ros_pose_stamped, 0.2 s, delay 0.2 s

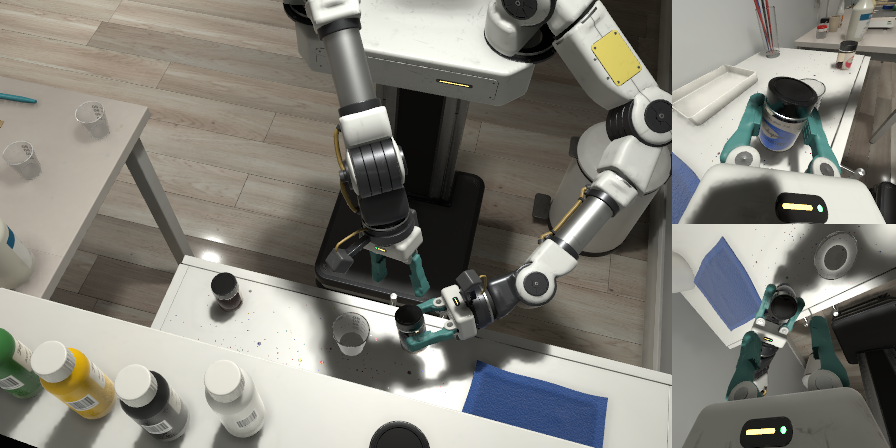R 537 82 192, 27 27 -93, -28 -90 -34, 55. L 565 111 90, 54 -83 -14, -81 -46 -36, 39. Camera 951 138 1029, -49 -17 -86, -28 96 -3
right_pose: {position: {x: 0.5372, y: 0.0817, z: 0.1923}, orientation: {x: -0.968, y: 0.161, z: -0.111, w: 0.156}}
right_gripper: {position: 0.0550}
left_pose: {position: {x: 0.5652, y: 0.1106, z: 0.0902}, orientation: {x: 0.585, y: -0.477, z: 0.625, w: 0.201}}
left_gripper: {position: 0.0393}

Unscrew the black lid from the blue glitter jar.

right_pose: {position: {x: 0.5369, y: 0.0816, z: 0.1925}, orientation: {x: -0.968, y: 0.162, z: -0.111, w: 0.157}}
left_pose: {position: {x: 0.5655, y: 0.1094, z: 0.0911}, orientation: {x: 0.585, y: -0.477, z: 0.625, w: 0.201}}
left_gripper: {position: 0.0010}
